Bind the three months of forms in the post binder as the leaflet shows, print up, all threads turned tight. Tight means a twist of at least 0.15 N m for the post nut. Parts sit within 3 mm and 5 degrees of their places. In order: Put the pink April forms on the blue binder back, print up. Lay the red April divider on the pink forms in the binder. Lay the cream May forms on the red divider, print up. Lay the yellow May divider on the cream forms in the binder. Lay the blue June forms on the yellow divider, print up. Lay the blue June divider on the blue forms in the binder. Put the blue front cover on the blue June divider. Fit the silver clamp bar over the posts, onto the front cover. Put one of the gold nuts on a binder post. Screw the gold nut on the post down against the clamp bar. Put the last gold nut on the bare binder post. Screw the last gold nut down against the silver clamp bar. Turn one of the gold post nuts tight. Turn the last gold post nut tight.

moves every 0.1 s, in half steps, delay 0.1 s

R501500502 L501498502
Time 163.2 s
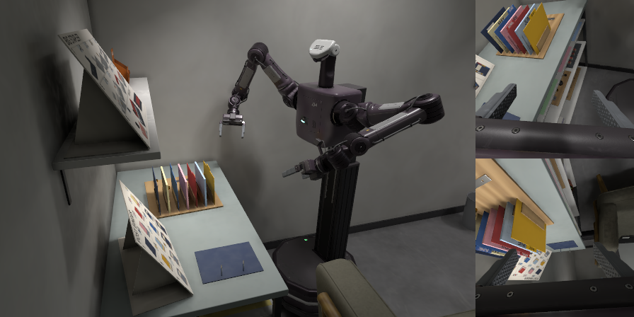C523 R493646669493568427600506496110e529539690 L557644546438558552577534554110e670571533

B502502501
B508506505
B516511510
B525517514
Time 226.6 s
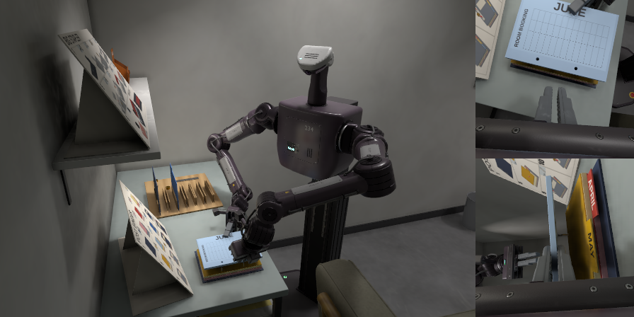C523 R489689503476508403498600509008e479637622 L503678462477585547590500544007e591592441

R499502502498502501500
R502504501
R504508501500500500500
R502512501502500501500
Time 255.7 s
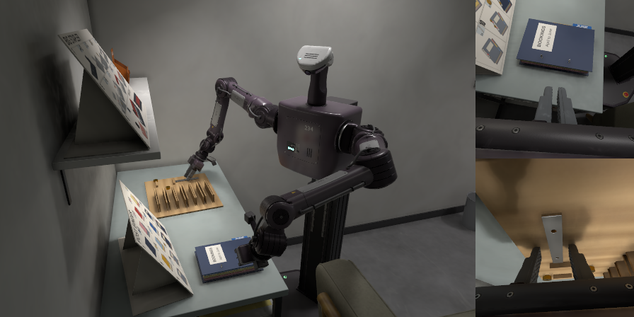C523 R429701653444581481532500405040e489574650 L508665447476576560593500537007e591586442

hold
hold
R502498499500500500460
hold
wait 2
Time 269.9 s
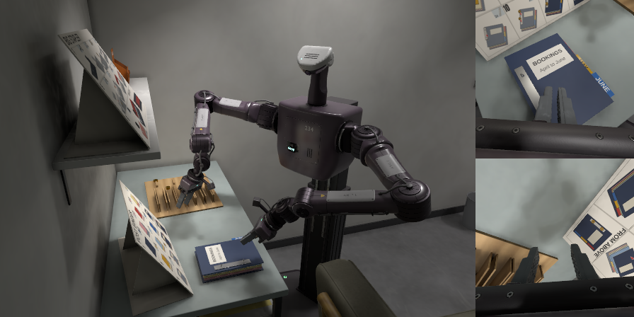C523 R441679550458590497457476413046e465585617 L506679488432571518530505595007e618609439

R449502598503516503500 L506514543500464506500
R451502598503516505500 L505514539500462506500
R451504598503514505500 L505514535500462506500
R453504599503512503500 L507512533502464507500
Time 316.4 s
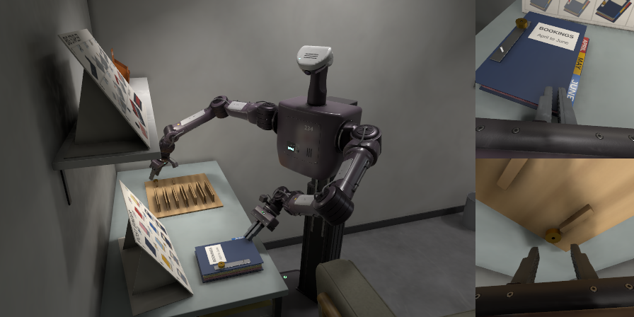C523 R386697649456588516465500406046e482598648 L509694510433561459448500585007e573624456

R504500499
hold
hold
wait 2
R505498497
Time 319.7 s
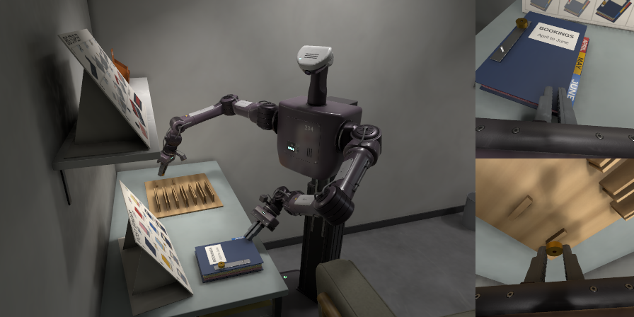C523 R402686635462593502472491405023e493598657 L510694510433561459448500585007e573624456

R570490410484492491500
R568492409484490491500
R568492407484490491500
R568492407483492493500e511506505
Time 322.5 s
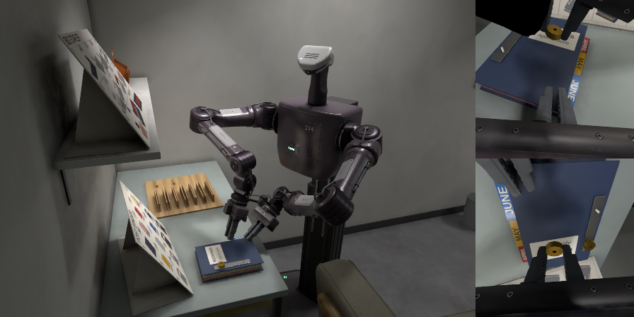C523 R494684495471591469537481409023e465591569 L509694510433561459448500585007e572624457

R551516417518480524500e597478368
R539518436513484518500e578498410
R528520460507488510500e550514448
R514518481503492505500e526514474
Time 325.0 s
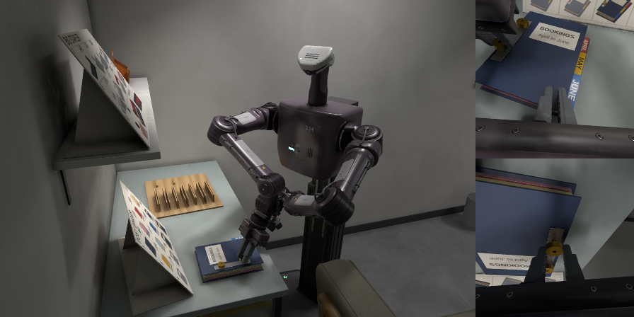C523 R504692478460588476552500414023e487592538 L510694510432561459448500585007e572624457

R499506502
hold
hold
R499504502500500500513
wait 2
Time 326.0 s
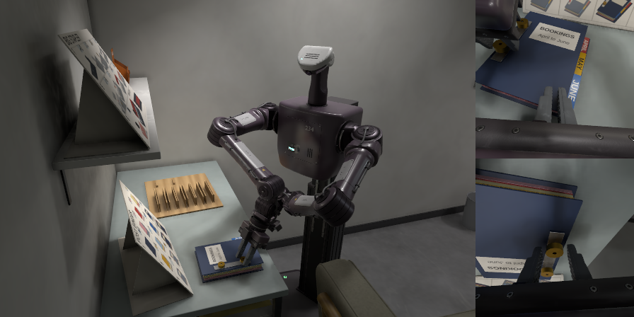C523 R504694478460588476552500414036e487594538 L510694510433561459448500585007e572624457

R503496503512500479500
R503498503523482471500
R505498504537442473500
R505498504541408474500
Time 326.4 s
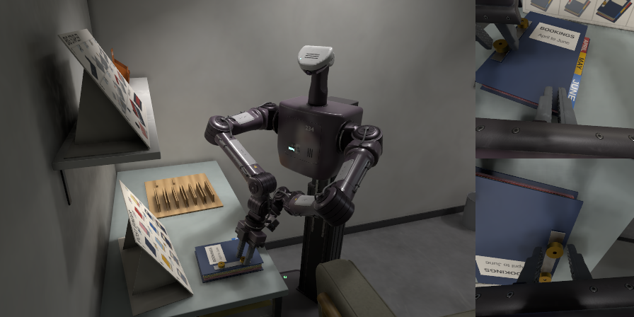C523 R505693478476596485561503421036e484593541 L510694510433561459448500585007e572624457

R505504504536396471500e502480499
R503504503524394476500
R503502503512392487500
R503500503503392497500
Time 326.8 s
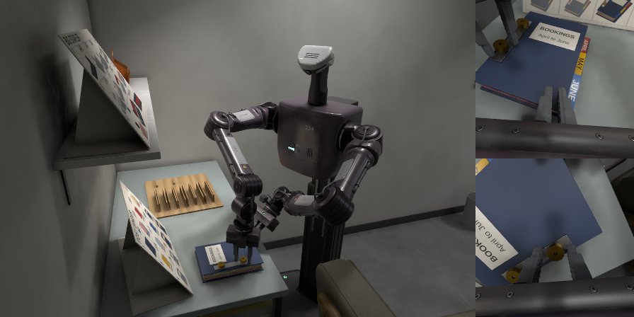C523 R505694478500600499599500488036e484589541 L510694510433561459448500585007e572624457

R501498502500394500500
R501498502500394500500
R499500502500394500500e515480492
R499500502500394500500e507494496
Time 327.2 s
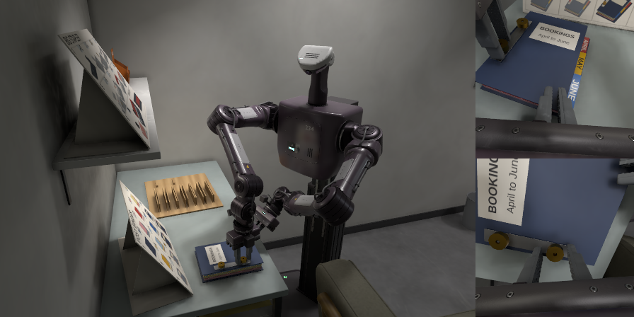C523 R506694479500600500577500564036e488583538 L510694510433561459448500585007e572624457

R499500502500394500500e502500499
R502500501498394499500e502498499
R502498501498394499500
R499498502500394500500
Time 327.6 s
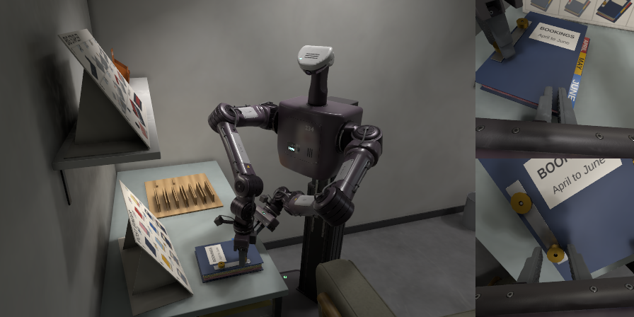C523 R506694478500600500507500600036e489581538 L510694510433561459448500585007e572624457

R499500502500394500500
R501500502500414500464
R499498502500456500500
hold
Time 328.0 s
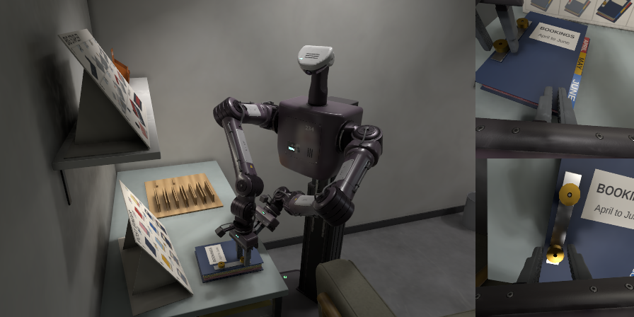C523 R506694478500600500442500582035e494575536 L510694510433561459448500585007e572624457

hold
hold
hold
R501500502499522502500
R501500502500570500500
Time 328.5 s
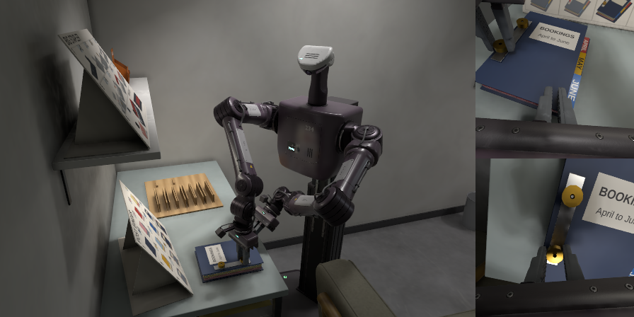C523 R506694478500600500441500581023e494575536 L510694510433561459448500585007e572624457

R501500502500606500500
R502500501500616500500
R502500501500618500500
R502500501498618499500
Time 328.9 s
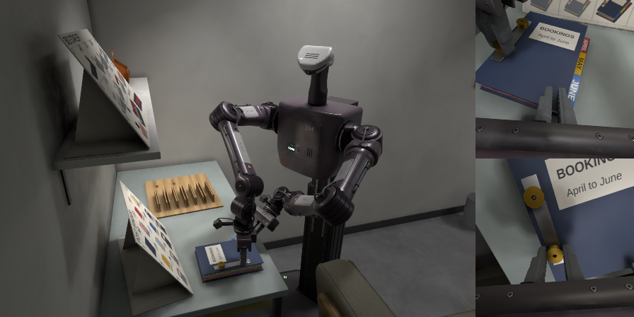C523 R506694479500600500505500600022e490580538 L510694510433561459448500585007e572624457

R502500501498618499500
R502500499500618500500
R501500498500618500500
R501500498498618499500
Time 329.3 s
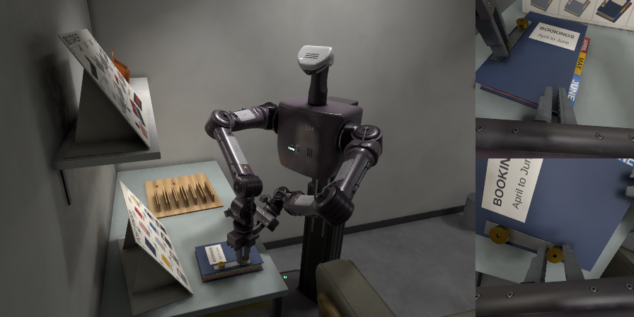C523 R506694479500600501581500558022e485588540 L510694510433561459448500585007e572624457

R501498498498618499500
R501498498498618499500
R499498498498618499500e494520505
R499498498500618500500e501508496
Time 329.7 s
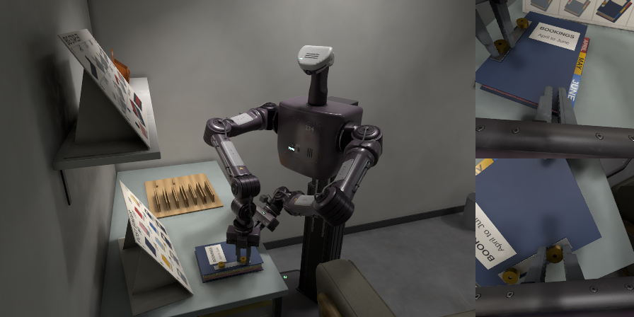C523 R506694479500600501596500473022e482597542 L510694510433561459448500585007e572624457

R499498498499620502500e503502497
R498498499499620502500e502494499
R496498499499618502500
R496498499499618502500e501506496
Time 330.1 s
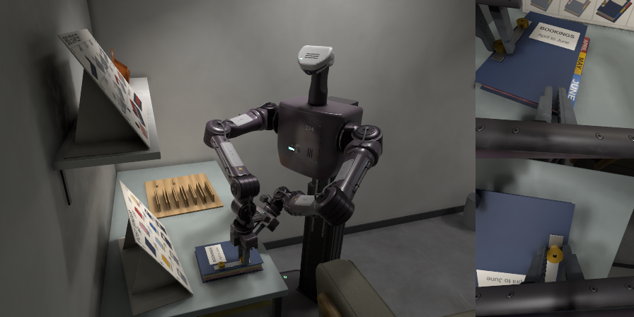C523 R506694479501600500539500408022e482597542 L510694510433561459448500585007e572624457

R496498499500618500500e502496499
R498498501500618500500e501496496
R498498501499618502500e502498494
R498498501502618501500e504502495
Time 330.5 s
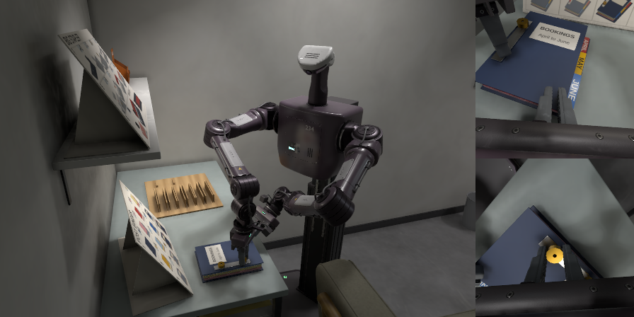C523 R506694478501600500452500412022e482597543 L510694510433561459448500585007e572624457

R498498501500618500500e501502496
R497498503500620500500e501498498
R499498504500620500500e501494496
R499498504500618500500
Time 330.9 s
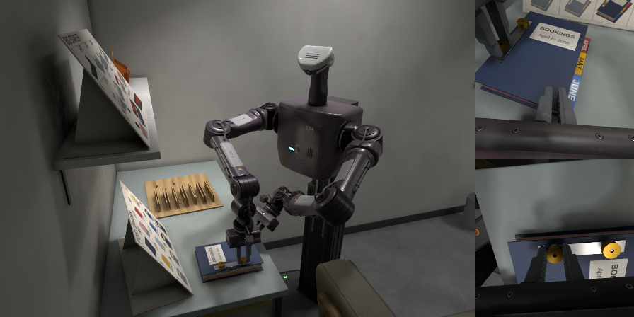C523 R506694478500600500402500483022e482597543 L510694510433561459448500585007e572624457

R499498504500618500500e498520501
R501498502500618500500
R501498502500596500500
R501498502500548500500
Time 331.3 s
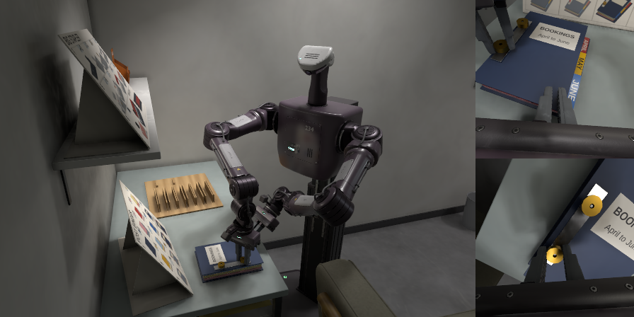C523 R506694478500600500425500566022e481601543 L510694510432561459448500585007e572624457

R501498502500512500500
hold
hold
R501498502500500500512
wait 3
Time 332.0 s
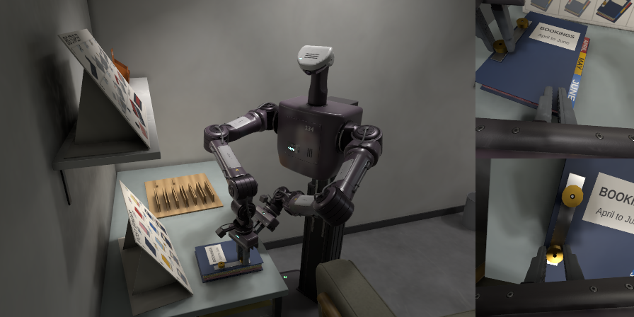C523 R506694478500600500441500581022e481603544 L510694510433561459448500585007e572624457

hold
hold
R499500502500478500500
R500500500500430500500
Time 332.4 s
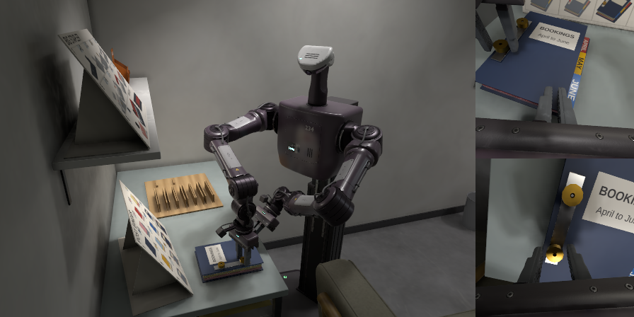C523 R506694479500600500441500581034e481603544 L510694510433561459448500585007e572624457

R502498501500396500500e507470492
R501498502500384500500
R499498502500382500500
R499500502500382500500e512466489
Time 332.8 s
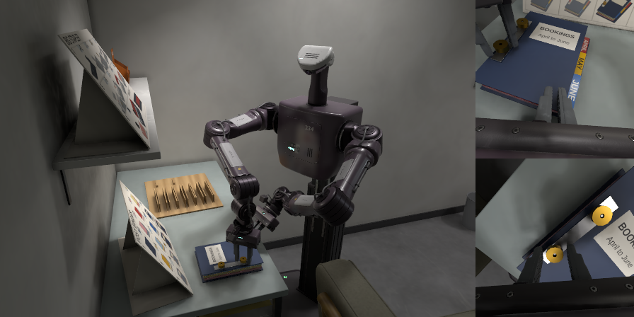C523 R506694478500600500403500526034e482597543 L510694510433561459448500585007e572624457

R501500502500382500500
R501498502500382500500
R501498502500382500500
R499498502500382500500e520462487
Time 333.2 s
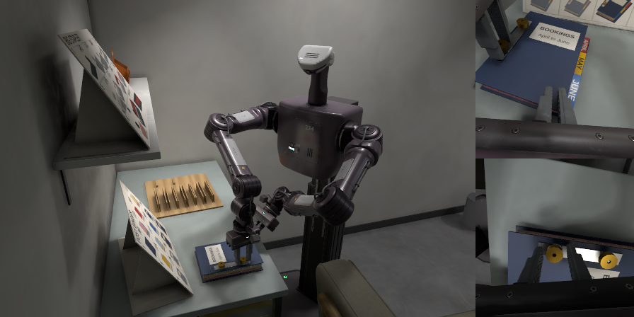C523 R506694478500600500420500440034e484590541 L510694510433561459448500585007e572624457

R499498502500382500500
R499498502500382500500
R500500500498382499500
R500498500498382499500e512486493
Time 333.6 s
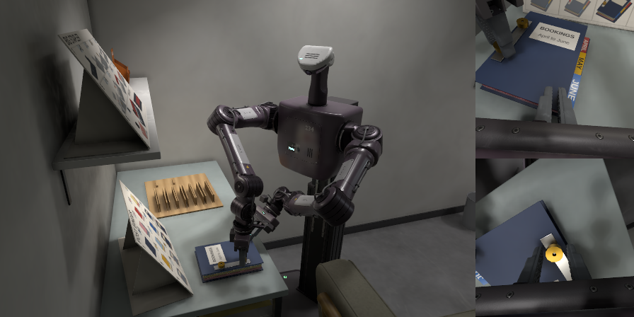C523 R506694479500600501497501400034e489582538 L510694510433561459448500585007e572624457

R501498502500382500500e505496497
R501500502500382500500e500502500
R501500502500382500500e501506498
R501500502500382500500e501504498
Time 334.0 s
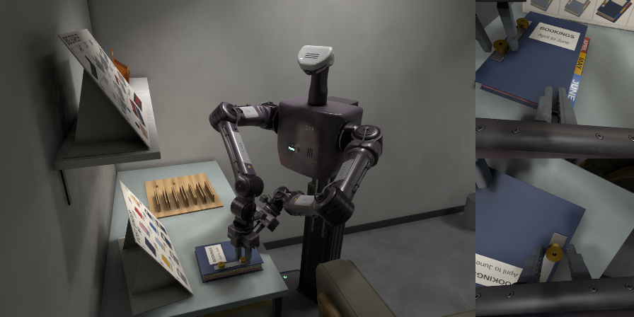C523 R506694478500600500576500435034e490580537 L510694510433561459448500585007e572624457

R499498502498382499500e498502501
R499498502498382499500e500500500
R501498502500382500500e503502497
R501500502500382500500e503504497
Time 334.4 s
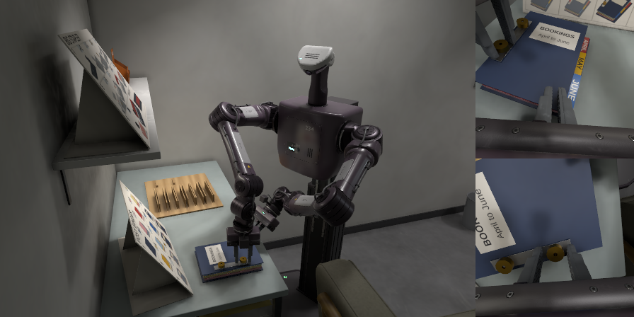C523 R506694478500600500598500519034e490580538 L510694510433561459448500585007e572624457

R500500500500382500500e502500499
R499498502500382500500e503502497
R499498502500382500500e501504498
R499500502500382500500
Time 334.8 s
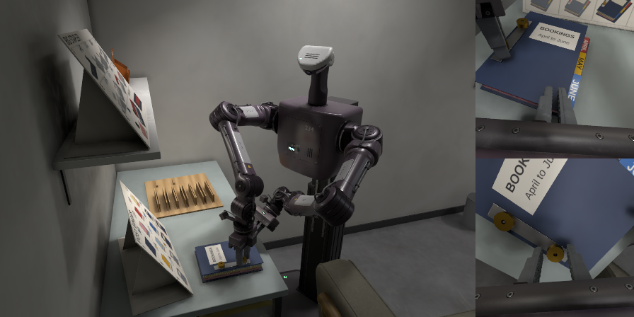C523 R506694478500600500546500589034e490579537 L510694510433561459448500585007e572624457

R501500502500382500500
R502498501500382500500
R500498500500406500466
R499498502500452500500
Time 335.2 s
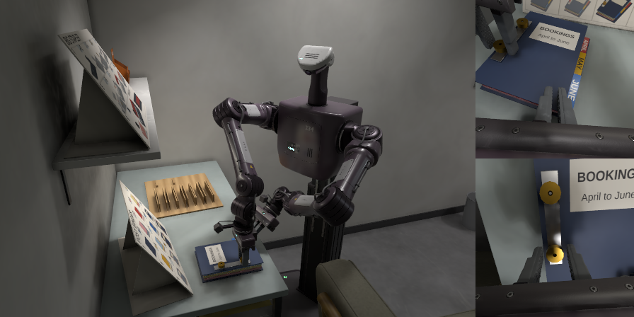C523 R506694478500600500460500591034e495575536 L510694510433561459448500585007e572624457

hold
hold
hold
hold
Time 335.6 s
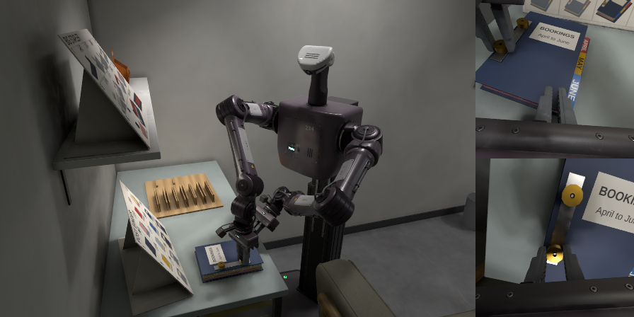C523 R506694478500600500441500581023e496573535 L510694510433561459448500585007e572624457

R499500502500522500500
R499500502500568500500
R502500501498606499500e463542512
R502500501500618500500e455554518
